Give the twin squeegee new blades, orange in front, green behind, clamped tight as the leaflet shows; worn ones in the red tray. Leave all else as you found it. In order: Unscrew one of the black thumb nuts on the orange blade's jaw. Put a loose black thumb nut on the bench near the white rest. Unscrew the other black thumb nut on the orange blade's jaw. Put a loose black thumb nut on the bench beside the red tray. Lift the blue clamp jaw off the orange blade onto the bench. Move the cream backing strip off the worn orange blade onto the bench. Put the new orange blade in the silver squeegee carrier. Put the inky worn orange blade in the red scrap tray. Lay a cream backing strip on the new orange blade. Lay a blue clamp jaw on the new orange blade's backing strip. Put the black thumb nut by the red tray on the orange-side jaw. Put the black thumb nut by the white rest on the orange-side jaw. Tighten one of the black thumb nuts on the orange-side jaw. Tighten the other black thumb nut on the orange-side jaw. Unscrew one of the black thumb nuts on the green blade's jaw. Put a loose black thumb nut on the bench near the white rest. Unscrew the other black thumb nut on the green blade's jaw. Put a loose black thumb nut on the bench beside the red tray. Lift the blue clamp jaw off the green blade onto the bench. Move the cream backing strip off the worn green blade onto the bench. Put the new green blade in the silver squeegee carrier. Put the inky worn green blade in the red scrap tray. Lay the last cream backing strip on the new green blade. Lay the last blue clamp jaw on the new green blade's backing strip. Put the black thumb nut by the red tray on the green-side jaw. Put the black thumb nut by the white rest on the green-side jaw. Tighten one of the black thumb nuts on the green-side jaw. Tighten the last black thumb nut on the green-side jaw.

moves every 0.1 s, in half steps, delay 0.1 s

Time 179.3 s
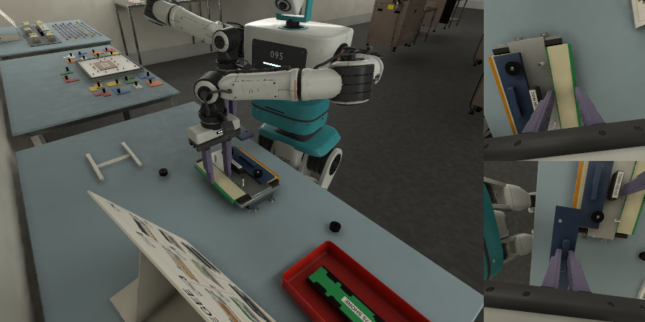C536 R490613460500600500420500440014e434532508 L485627407503600502420504441046e556550390

L507502505
hold
L500498500
L498492498
L496486498
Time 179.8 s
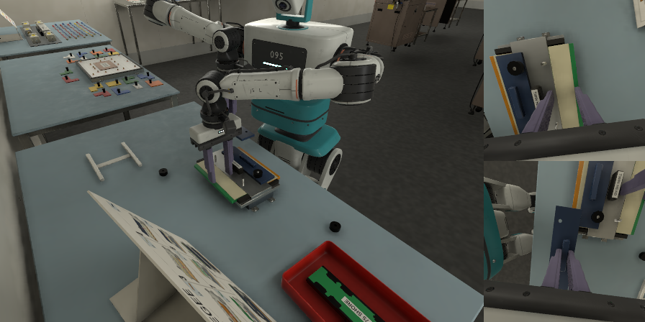C536 R490613460500600500420500440014e434532508 L486626407503600502420503440046e557550389

L498488500
hold
L500500500
hold
L500494500500498500494
L502466500e504476504
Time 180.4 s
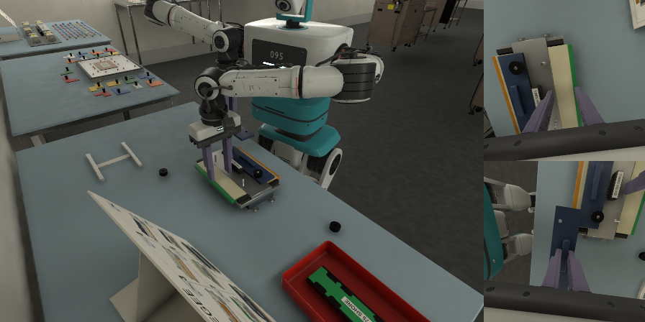C536 R490613460500600500420500440014e434532508 L485624407503600502420503441046e556549390

R500498496 L511438495500494500500
R497496470 L552446472498480500500
R497492435 L594472448498462500500
R497490405 L616494437500452500500e622492468
R495488385498500500500 L620508437498446500500e628500476
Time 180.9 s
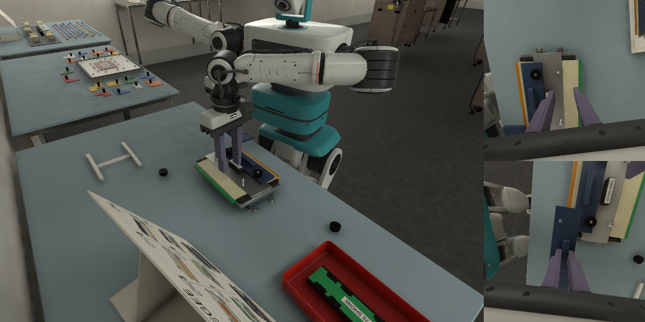C536 R490612453500600501420500440014e436533504 L496614401502600501431502428040e569543386

R494488379 L620514439498442500500e626508486
R494490379 L620516437498440500500e623512498
R495492389 L622514435498440500500
R495498401 L620514437500442498500
R495508421 L613516442500446498500
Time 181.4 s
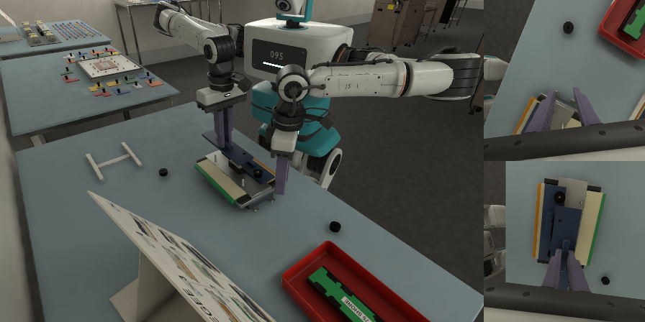C536 R488610422500600501420501440014e448537485 L529617383500600500478500402040e604546384

R497520439 L605518448498452498500
R498528466 L588524454498462500500
R499528490 L571530464500470500500
R498516500 L545534477500478498500
L524534487498486498500e515506508
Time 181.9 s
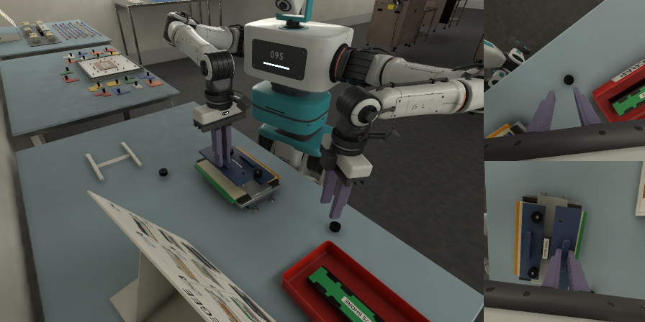C536 R488616408500600500420500440014e455543476 L555623369499600500520501402040e628555390

L511522493498492500500
R502498500
hold
hold
hold
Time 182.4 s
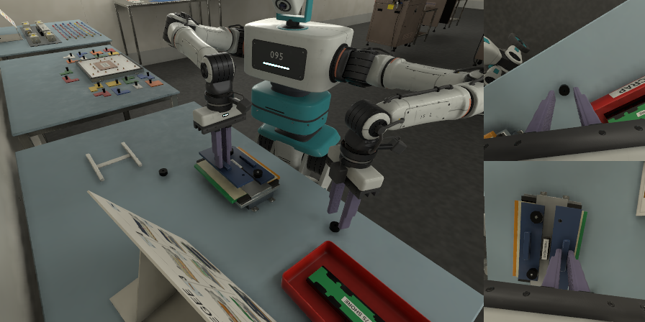C536 R487616408500600500420500440014e455543476 L559628368500600500527500404040e630556392

hold
R500502502 L500520500
R498506502 L498540500
R498508500 L500540500
R500506500 L500532500500500498476
R502502500 L500518500
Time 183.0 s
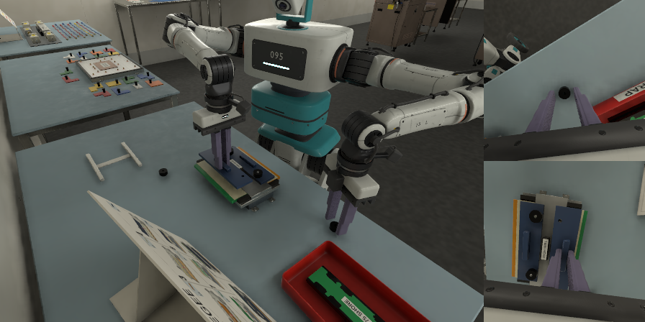C536 R487618408500600500420500440014e454544476 L559634367500600500527500404040e630558391

L500506500500500500500
hold
hold
hold
hold
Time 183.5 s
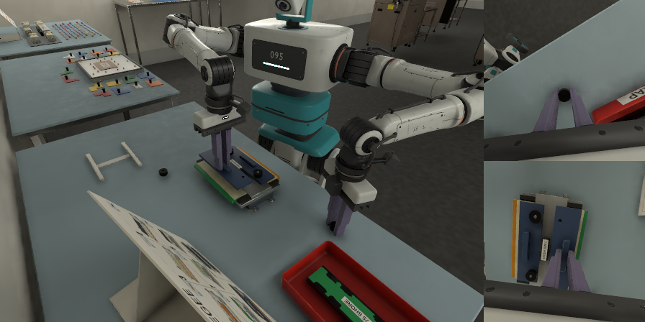C536 R487618408500600500420500440014e454544476 L559636368500600500527500404024e629558391

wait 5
L500496500
L500486500
L500474500
L500472500
L500476502
L500486500
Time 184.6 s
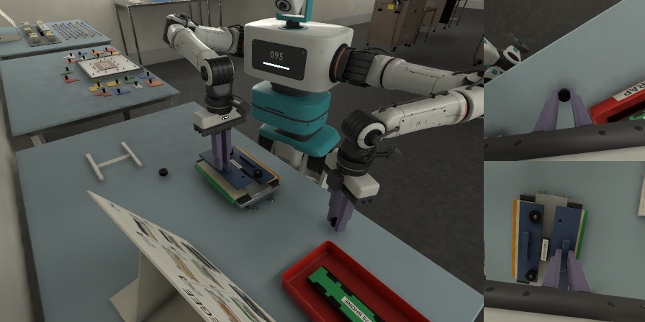C536 R487618408500600500420500440014e454544476 L559632367500600500527500404024e630557391

hold
L500500500
hold
R500500500 L498498504
R500512500 L477484522
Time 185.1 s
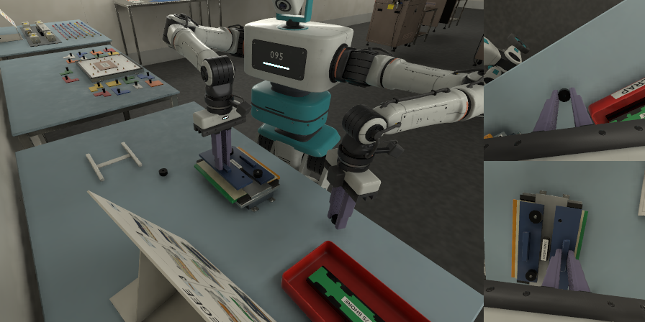C536 R487618408500600500420500440014e454544476 L558630368500600500527500404024e630557391

R500524500 L453466541e471476487
R500526502 L435454557e454466481
R498520502 L428450564e442464479
R500510500 L433454561e444464483
L444460552
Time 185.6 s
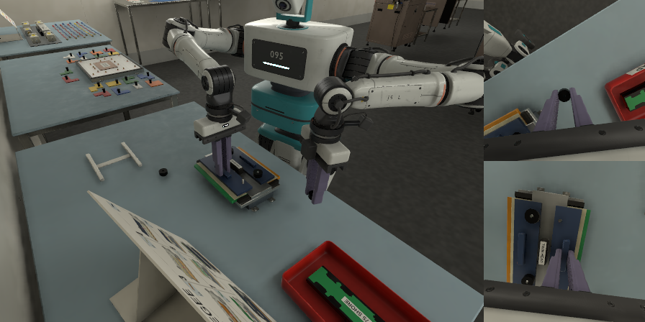C536 R487624408500600500420500440014e454546475 L544620381501600499527499404024e620551387

L455468539
L467476528
L482488516
hold
hold
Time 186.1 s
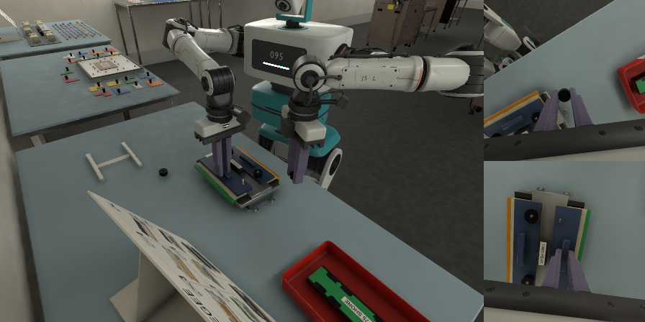C536 R487624408500600500420500440014e454547475 L535613389500600500527500404024e609545385

hold
R500500500500500500519 L500500500
hold
hold
hold
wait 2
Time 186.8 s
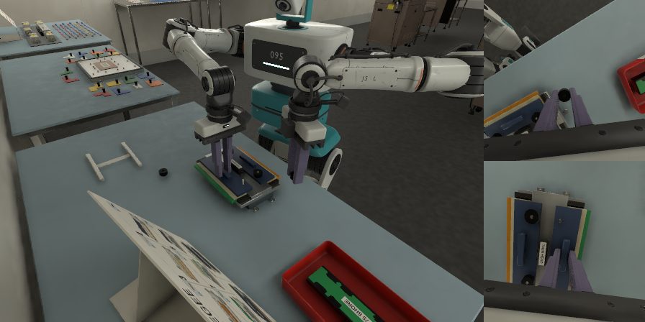C536 R487624408500600500420500440030e454547475 L535613389500600500527500404024e609545385

hold
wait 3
R500496500500500500507
R500468500
R492444503500494500500 L496498502
R450456514500468500500 L473498507
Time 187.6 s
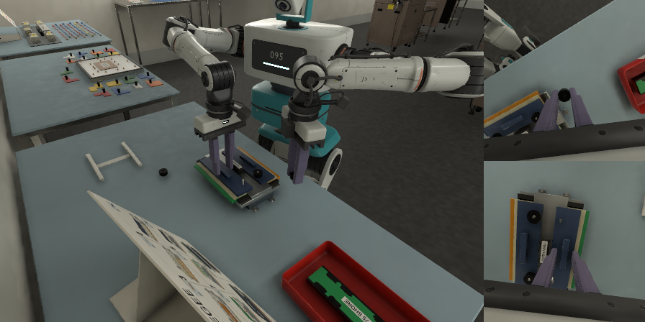C536 R487619408500600500420500439033e454545475 L535613389500600500527500404024e609545385

R408488528500438500500 L444496514
R384518533502420498500e438516551 L417494519e418478493
R383532535502412500500 L405494523e406476497
R394536532500414500500 L407498524e409486502
R404534529500420500500 L417502521e419492507
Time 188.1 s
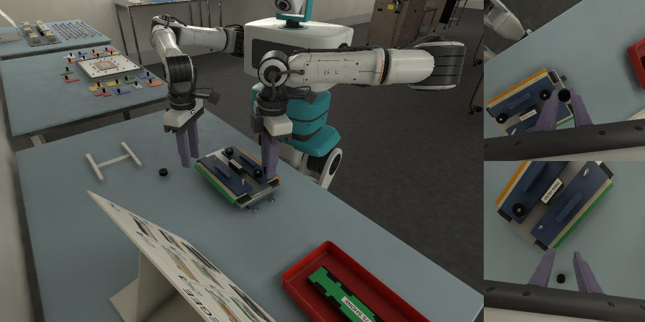C536 R461620416500600500474500404040e441546487 L515612394501600500527500404024e592540384

R415530524500434500500 L434512515
R429524522500450502500 L450522510
R446518516500464502500 L471526507
R460514512500476500500 L492526503500500502500
R479506508500488500500 L500516500
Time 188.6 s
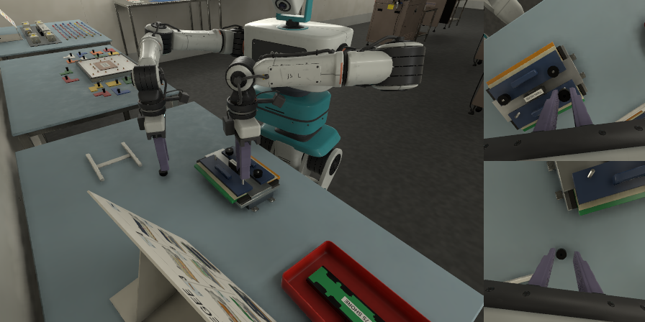C536 R441627423501600500524500403040e433553497 L501617398501600500527500404024e575541385

hold
R500500500
hold
R500504498
R502520498 L500504498
R502536500 L500506498500508500500
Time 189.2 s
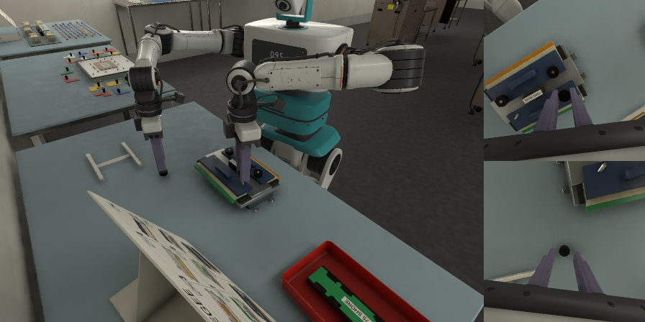C536 R439628423500600500527500404040e432554498 L502618397500600500527500404024e575542385

R500540500502498502500 L500508500500544500500
R498532500500498502477 L500508500500576500500e502510496
R500518500500500500500 L502506500500556500500
R500506500 L500500500500520500500
hold
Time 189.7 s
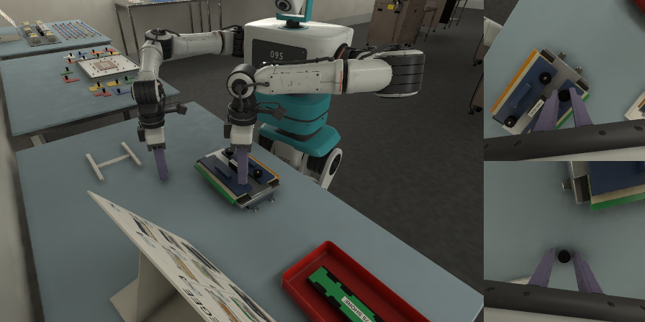C536 R439636423500600500527500404040e432558497 L502620397500600500489500401024e575544384

L500500500
hold
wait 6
R500498500
R500486500
R500472500
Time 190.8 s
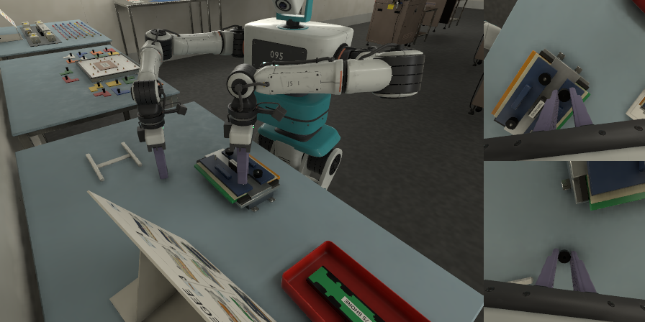C536 R439636423500600500527500404026e432558497 L502620397500600500488500401024e575544384

R500470500
R500478502
R500488500
hold
hold
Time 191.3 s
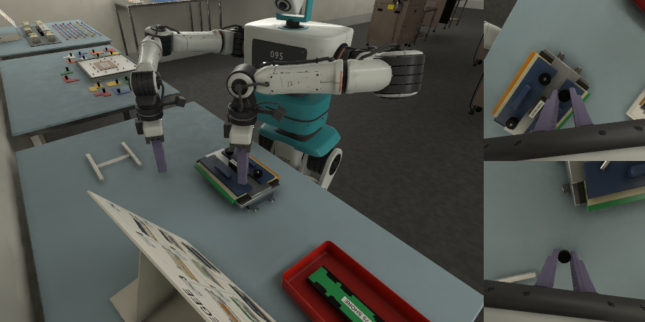C536 R439630423500600500527500404026e432555497 L502620397500600500488500401024e575544384

hold
L500512500
L500522500500508500500
L500518500500546500500
L502506500500584500500e500510498
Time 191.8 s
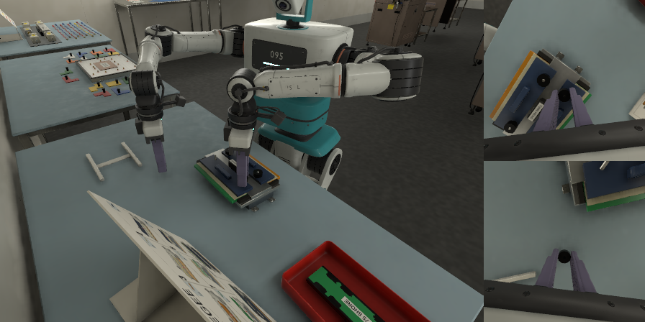C536 R439630423500600500527500404026e432555497 L502623397500600500480500402024e575545384

L502504500500602500500
L502504500500598500510
L502504500500562500505
hold
hold
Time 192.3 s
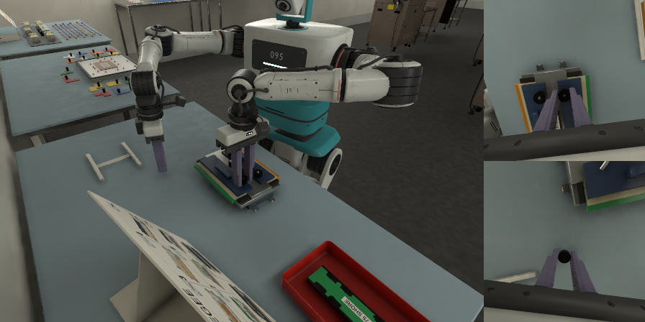C536 R439630423500600500527500404026e432555497 L502623397500600500420500440030e575549383

L500500498
hold
hold
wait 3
L494498517e487490505
L486496531
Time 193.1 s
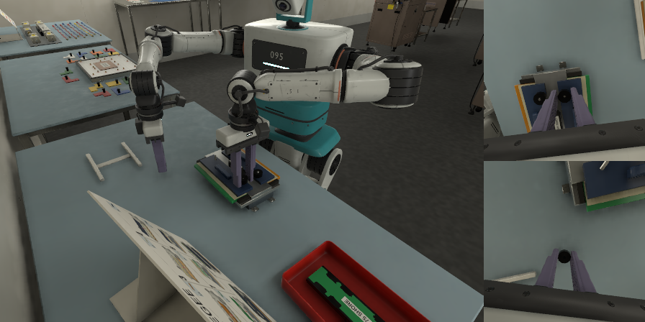C536 R439630423500600500527500404026e432555497 L502623397500600500420500440029e575549383

L482498518
L488498499
L512500465
L534500450
L535500462
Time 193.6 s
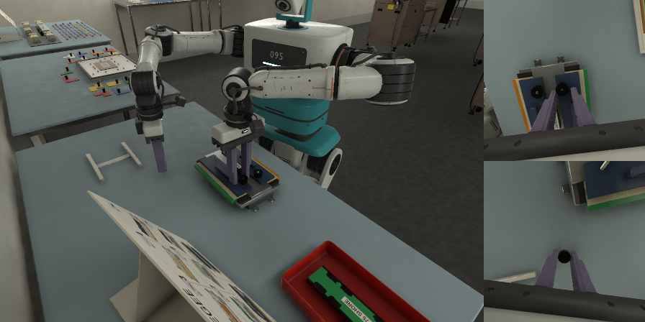C536 R439630423500600500527500404026e432555497 L500623399500600501420501440030e573548384

L519502494
L490502533
L466500550e456488511
L467500541
R500498502 L481500506
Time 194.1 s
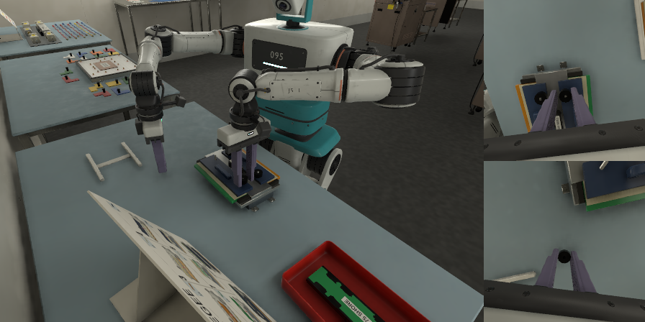C536 R439630423500600500527501404026e432555497 L501623399500600500420500440030e574548384

L510500467
L534500450
L534500464
L519500494
L490500531
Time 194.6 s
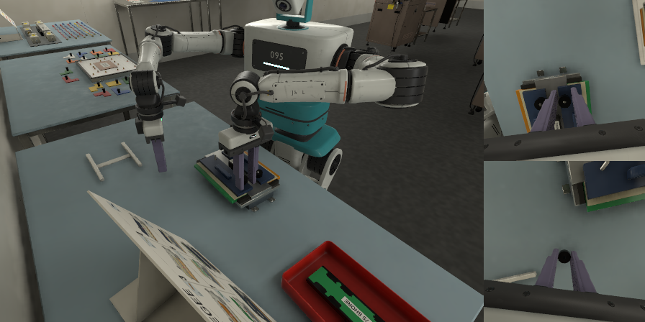C536 R440630423500600500527500404026e432555497 L504623394500600501420500440029e578549383

L466500550
L467500541
L481500506e479494506
L510500467
L534502450
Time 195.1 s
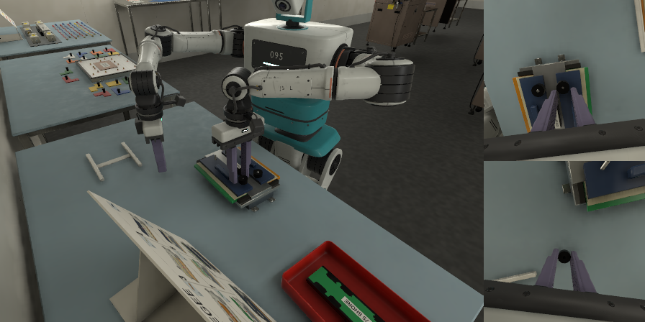C536 R439630423500600500527500404026e432555497 L499623400500600500420500440029e572548384

L534502464
L519500494
L490500531
L466500550
L467500539
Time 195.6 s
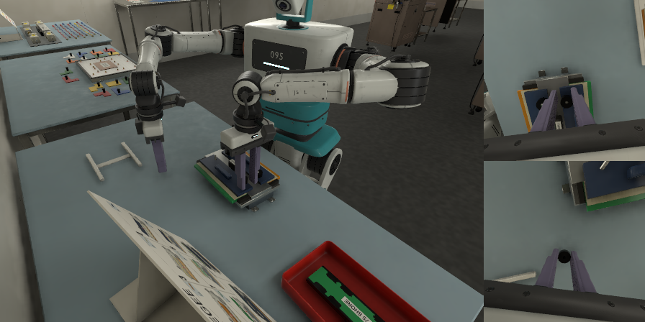C536 R439630423500600500527500404026e432555497 L503623396499600500420499440030e577548383

L481500506
L510500467e514498498
L534502450e539498492
L533500461
L519500496
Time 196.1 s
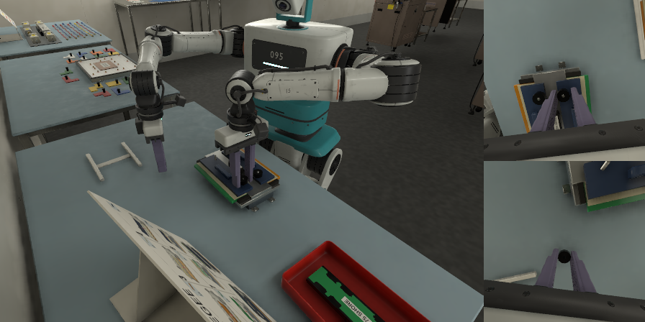C536 R439630423500600500527500404026e432555497 L502623396500600501420501440030e576548383

L490500533
L466498550
L465498538
L481500506
L512500467
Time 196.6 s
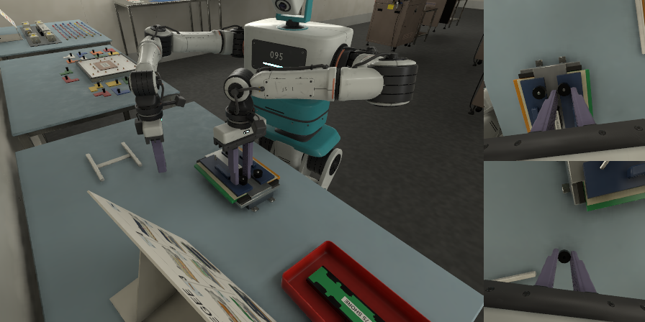C536 R439630423500600500527500404026e432555497 L499623401500600500420500440029e572548384

L534502450
L535500462
L519500494e520492498
L488500533
L466500552
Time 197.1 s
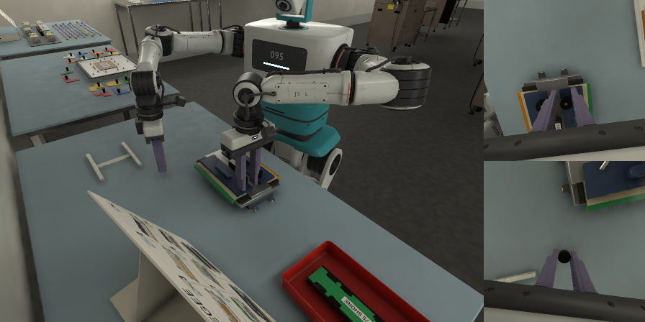C536 R439630423500600500527500404026e432555497 L505623394500600501420500440029e579549383

L467500539
L481500506
L510500467
L534502450
L535502462
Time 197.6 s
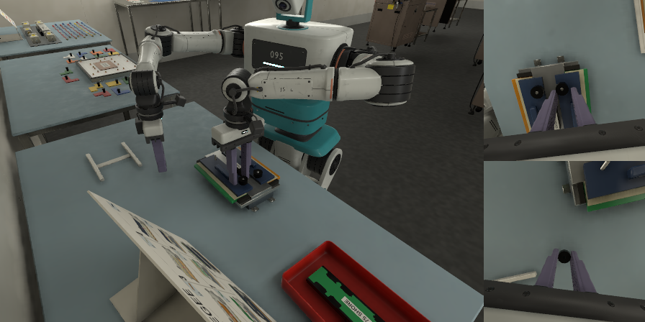C536 R439630423500600500527500404026e432555497 L500623399500600501420501440030e573549384

L519502494
L490500533e487488505
L466498550
L467498539
L481498506
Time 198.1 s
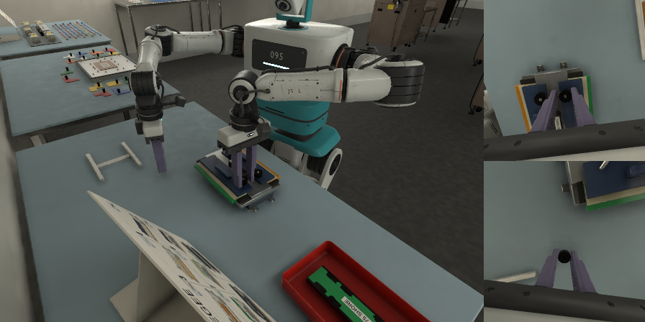C536 R439630423500600500527500404026e432555497 L501624399500600500420500440030e574548384

L510500467
L534502450
L534502464
L521502494
L490500531
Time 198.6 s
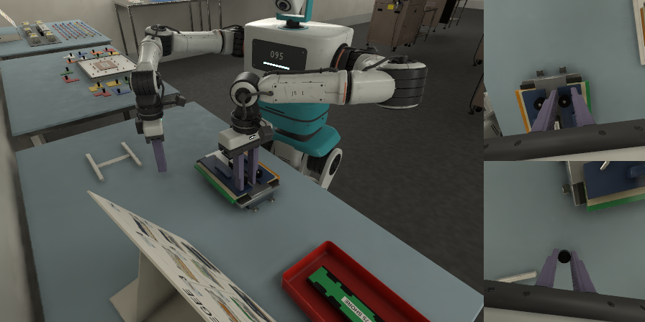C536 R440630423500600500527500404026e432555497 L504623394500600501420500440029e578549383

L466500550e456488511
L465500538
L479500506
L510500469
L534502450
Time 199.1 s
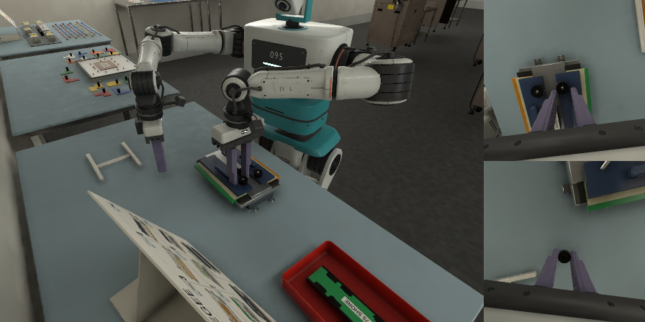C536 R439630423500600500527500404026e432555497 L499623400500600500420500440030e572548384

L535500462
L521500494
L490500531
L466500552
L469502545
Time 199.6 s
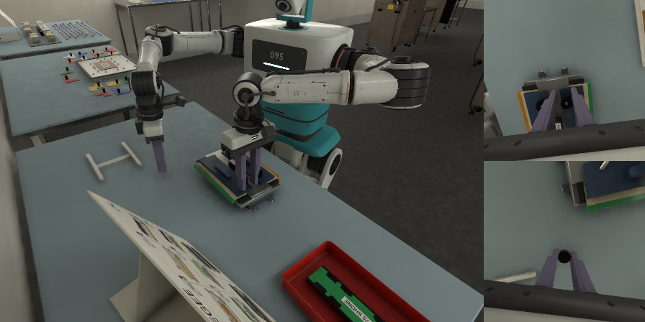C536 R440630423500600500527500404026e432555497 L504623396500600500420500439030e577549383

L484500514
L506500487e508494499
L517500474
L514500481
hold
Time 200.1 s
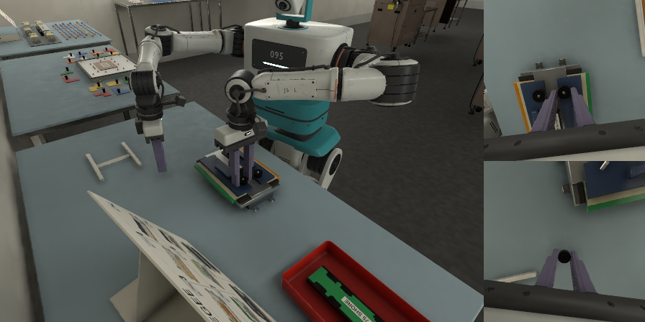C536 R439630423500600500527500404026e432555497 L501624398500600500420500440029e575548383

hold
hold
L500500500500500500471
hold
hold
hold
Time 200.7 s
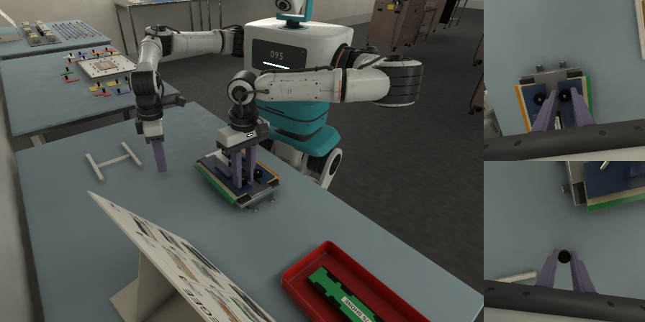C536 R439630423500600500527500404026e432555497 L502624397500600500420500440024e575548383

L500500500500508500500
L500500500500546500500
L500500500500584500500
L500500500500602500500e498504500
L500500502500608500500
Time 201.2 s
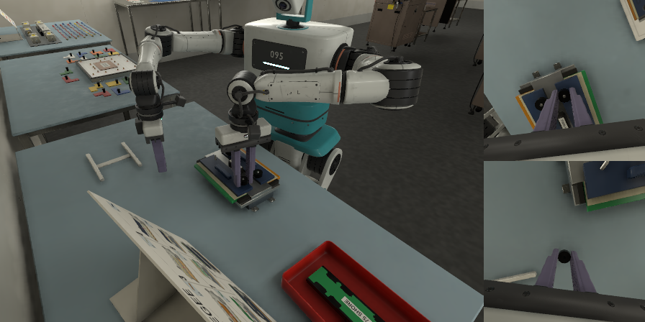C536 R439630423500600500527500404026e432555497 L502624397500600500405500469024e575550383

L500500502500610500500
L500500502500604500500
L500500500500566500500
hold
L500500500500506500500
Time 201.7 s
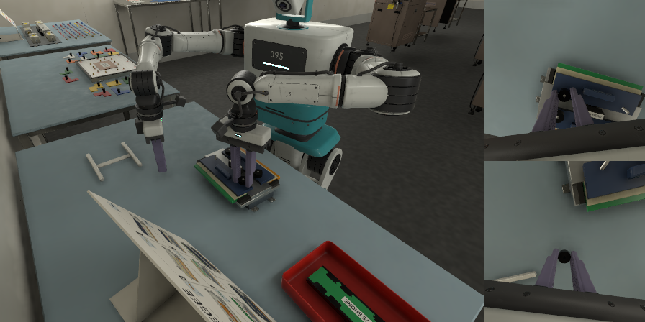C536 R439630423500600500527500404026e432555497 L502624397500600500414500551026e575552383

hold
L500500500500510500500e502496500
L500500500500546500500e502496500
L500500500500578500500
L500500500500558500500
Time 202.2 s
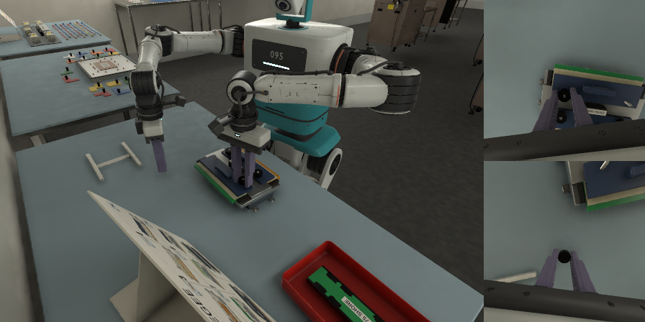C536 R439630423500600500527500404026e432555497 L502624397500600500424500565025e575552383

hold
L500500500500508500500
hold
hold
L500500500500548500500
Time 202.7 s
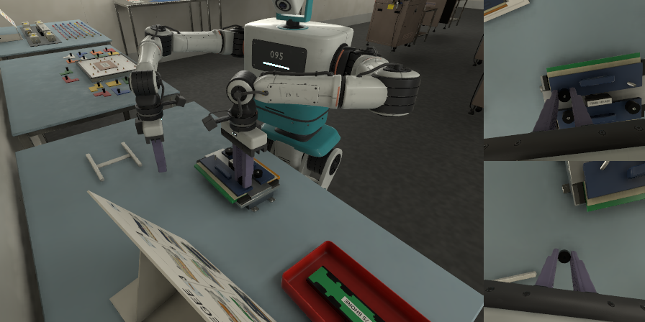C536 R439630423500600500527500404026e432555497 L502624397500600500442500581025e575553382

L500500500500586500500e500502500
L502500500500564500500
hold
hold
L500500500
